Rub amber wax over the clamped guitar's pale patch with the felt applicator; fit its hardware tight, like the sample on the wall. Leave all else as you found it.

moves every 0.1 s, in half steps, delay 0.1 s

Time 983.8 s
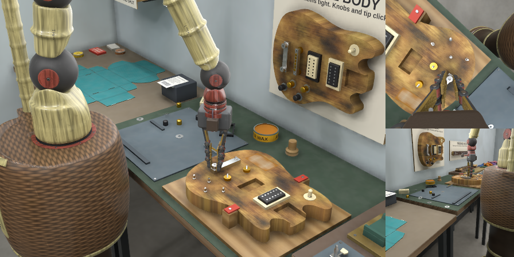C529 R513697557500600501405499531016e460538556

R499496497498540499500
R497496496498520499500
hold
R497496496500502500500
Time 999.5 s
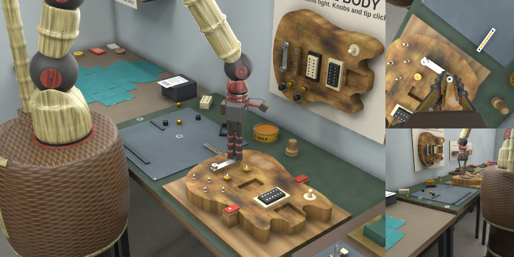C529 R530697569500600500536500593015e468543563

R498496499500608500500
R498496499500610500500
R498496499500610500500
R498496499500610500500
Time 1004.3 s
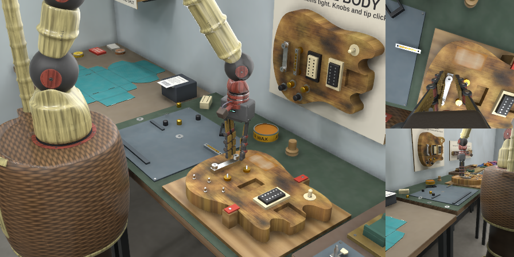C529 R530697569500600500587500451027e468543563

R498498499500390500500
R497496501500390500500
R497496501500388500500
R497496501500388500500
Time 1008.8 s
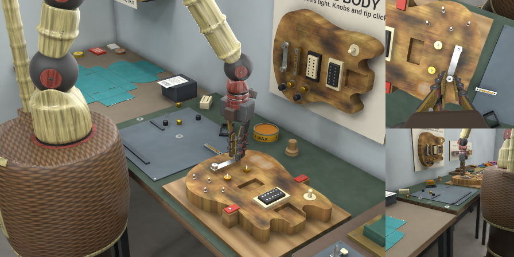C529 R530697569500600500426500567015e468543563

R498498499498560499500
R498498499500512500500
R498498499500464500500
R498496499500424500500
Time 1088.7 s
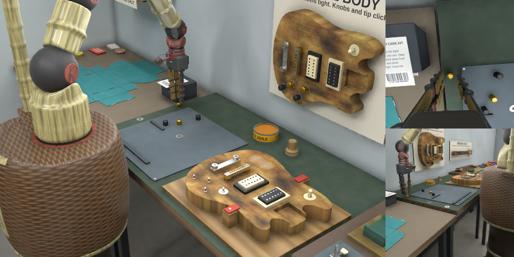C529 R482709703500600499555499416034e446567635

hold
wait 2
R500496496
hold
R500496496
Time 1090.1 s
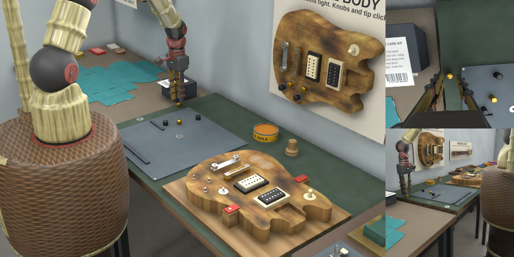C529 R483709703500600500555499416034e446567635

R499516497
R499520497502500501500
R497520496
R497514496
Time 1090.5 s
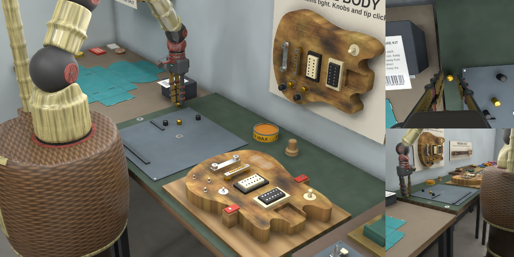C529 R483712703500600500555500417034e447569636

R499506497
hold
hold
R497496496500500500466
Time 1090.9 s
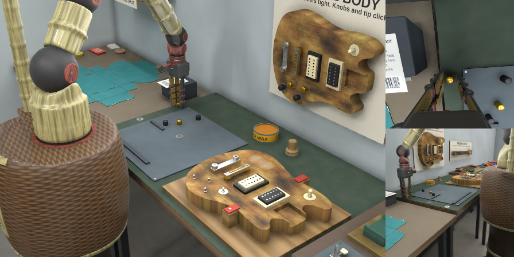C529 R483716703500600500555500417034e447571637

hold
R499496497
hold
hold
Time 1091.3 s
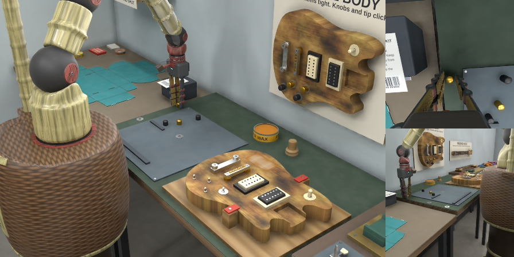C529 R483716703500600500555500417026e447571637

hold
hold
hold
hold
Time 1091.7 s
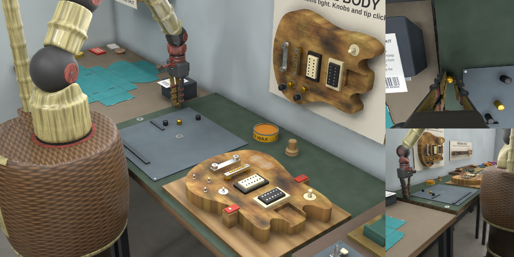C529 R483716703500600500555500417018e447571637

hold
R499492497
R499490497
R499484497
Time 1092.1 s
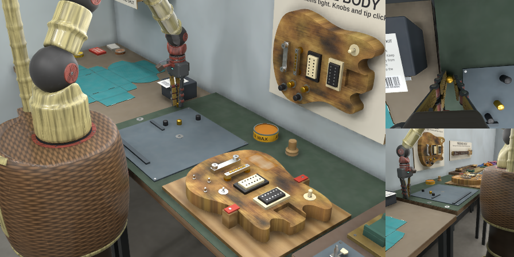C529 R483715703500600500555500417017e447571637

R498478495
R502472480
R506470460
R515472433
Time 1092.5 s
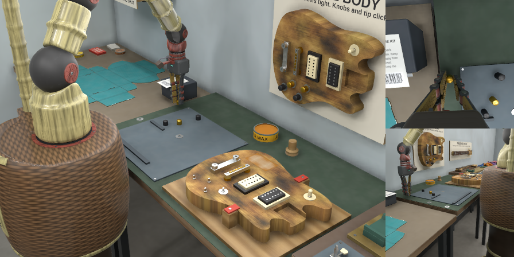C529 R483711700500600500555500417017e447568635

R520474406
R524476387
R525476377
R526476375
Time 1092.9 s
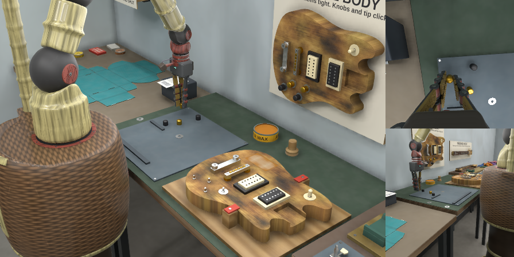C529 R487707683500600501555501417017e449558624

R526478375
R526480375
R526480375
R526478375
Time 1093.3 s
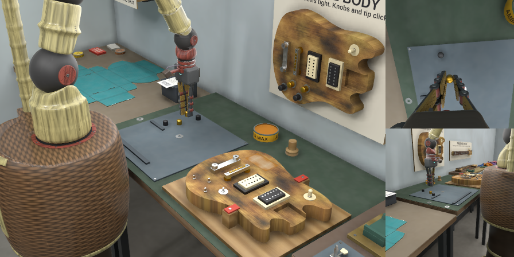C529 R493702653500600501555501416017e451548609

R527478373497502501500
R527478373
R527480373
R526480375
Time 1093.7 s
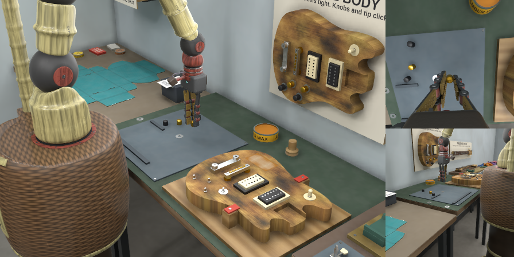C529 R498699629499600501554501416017e453542593

R526478375
R529478374
R529480374
R527480373
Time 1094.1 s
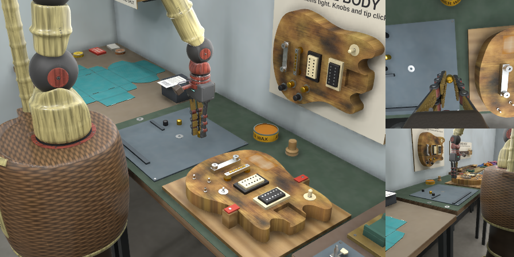C529 R504694599499600501554501416017e453537578

R527480373
R529482374
R529486374
R529490374
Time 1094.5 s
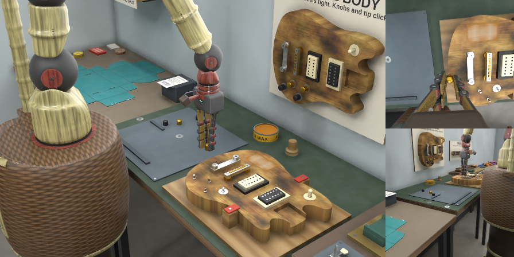C529 R510691572499600501554501416017e453534564

R527494373
R528500376
R526506384
R520512406
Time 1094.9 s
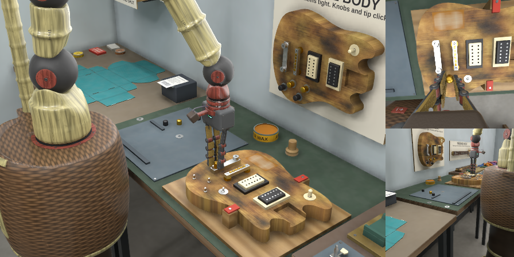C529 R515691545499600501554501416017e456535552

R516516431
R509514459
R504510481498500499500
hold
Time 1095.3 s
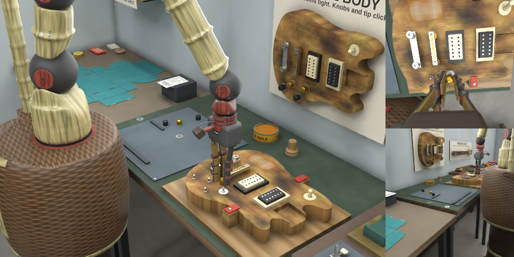C529 R518694532499600501554501416017e461538544

hold
hold
hold
hold
hold
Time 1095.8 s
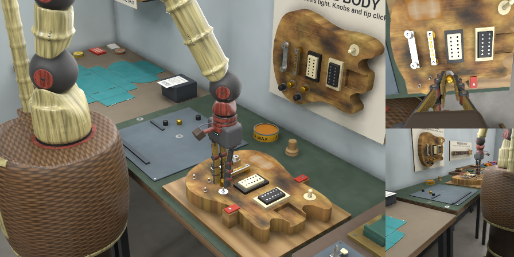C529 R519695531500600500554500416017e461539543

R496498503
hold
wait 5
R497498501
R499502502
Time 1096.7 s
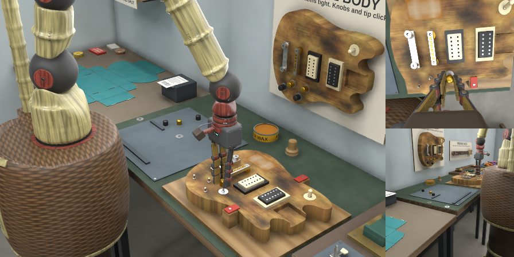C529 R518695531500600500554500416017e461539543

R499506502
R497508501
R497508501
R497506501
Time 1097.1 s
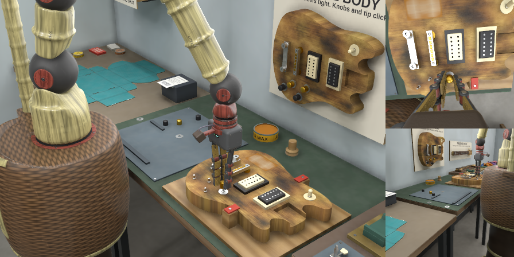C529 R519697532500600500554500416017e463540543

R497504501
R497506501
R497504501
hold
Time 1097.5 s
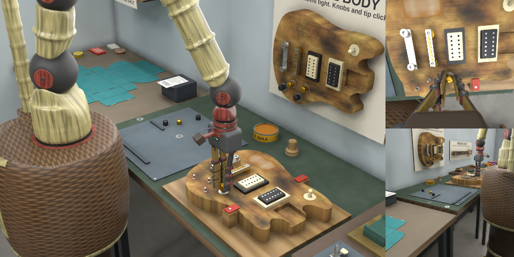C529 R519699531500600500554500416017e464541543

hold
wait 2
R497498501498500499511
hold
R497496501
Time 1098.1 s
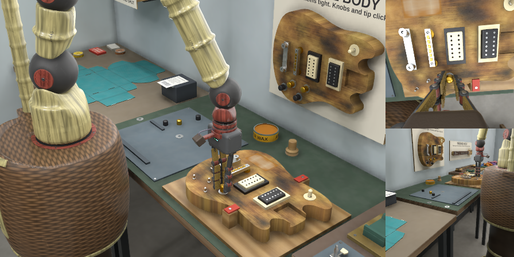C529 R518700531500600500554500416017e464542543

hold
hold
hold
hold
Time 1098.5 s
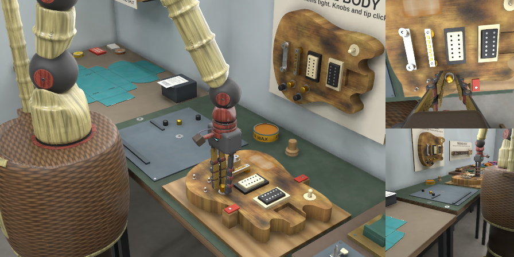C529 R518700531500600499554500416029e464542543

hold
R497486501
R497476501
R497470501
R496474503
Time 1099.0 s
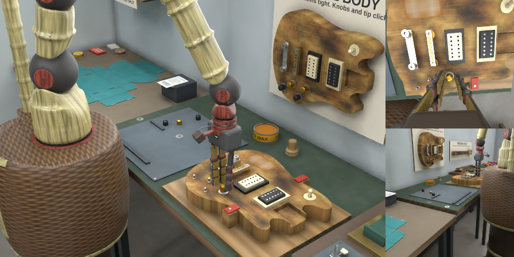C529 R519697531500600499554499416029e462540543

R496484503
hold
hold
R498496499501500498471
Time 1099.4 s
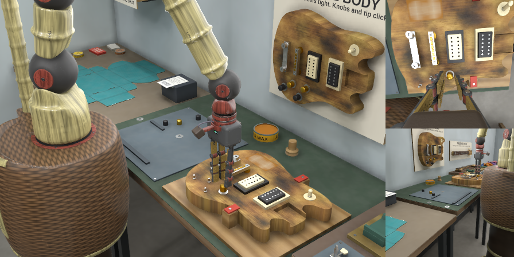C529 R518694532500600499554500416029e461538544

hold
R496496500500500500500
hold
hold
